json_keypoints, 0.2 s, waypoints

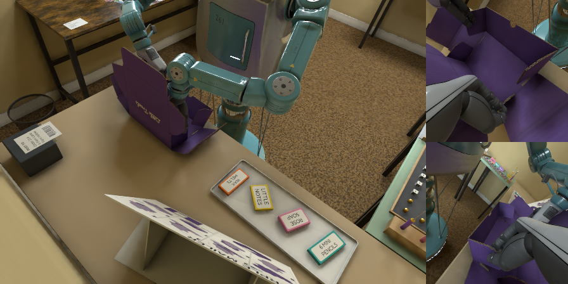R 361 -131 79, 0 0 -100, 5 100 0, 0, tips 15 38 124, 21 51 126, 4 52 125. L 466 103 77, 16 56 -82, -6 83 55, 0, tips 14 -36 122, 22 -45 124, 5 -42 118. Base. Camera 924 574 790, -52 -39 -76, -66 74 8
{"right": {"points": [359.9, -130.4, 199.2, 360.0, -140.8, 79.2, 361.0, -120.8, 79.2], "thumb": [15.2, 37.7, 124.0], "index": [20.9, 50.9, 125.6], "middle": [4.0, 51.9, 124.6]}, "left": {"points": [447.3, 35.9, 174.8, 465.8, 110.9, 82.5, 467.0, 94.3, 71.4], "thumb": [14.2, -36.2, 121.8], "index": [22.2, -45.1, 123.9], "middle": [4.5, -41.8, 117.8]}, "base": [0.0, 0.0, 0.000]}

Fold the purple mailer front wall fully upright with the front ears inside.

{"right": {"points": [382.4, -130.8, 184.8, 382.2, -141.6, 64.9, 383.3, -121.7, 64.8], "thumb": [16.2, 45.6, 121.0], "index": [20.3, 44.5, 123.0], "middle": [4.2, 49.5, 123.6]}, "left": {"points": [451.1, 40.0, 162.6, 467.7, 116.3, 70.9, 468.8, 99.9, 59.6], "thumb": [14.2, -38.1, 121.6], "index": [24.0, -54.4, 125.6], "middle": [0.6, -56.2, 124.9]}, "base": [0.0, 0.1, 0.000]}
